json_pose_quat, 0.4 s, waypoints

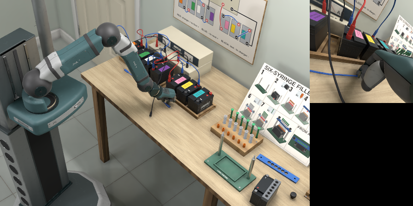R 329 547 796, -12 20 -97, 70 71 6, 0, tips 21 44 80, 17 48 125, 6 43 75. Base. Camera 1152 -749 2226, -42 60 -68, 81 58 2
{"arm": {"position": [0.329, 0.547, 0.796], "rotation": [0.096, -0.372, -0.921, -0.069], "gripper": 0.000, "thumb": [0.021, 0.044, 0.080], "index": [0.017, 0.048, 0.125], "middle": [0.006, 0.043, 0.075]}, "base": [0.000, 0.000, 0.000]}

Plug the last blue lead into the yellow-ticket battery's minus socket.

{"arm": {"position": [0.325, 0.496, 0.818], "rotation": [0.094, -0.391, -0.913, -0.072], "index": [0.017, 0.049, 0.125], "middle": [0.007, 0.043, 0.075]}}
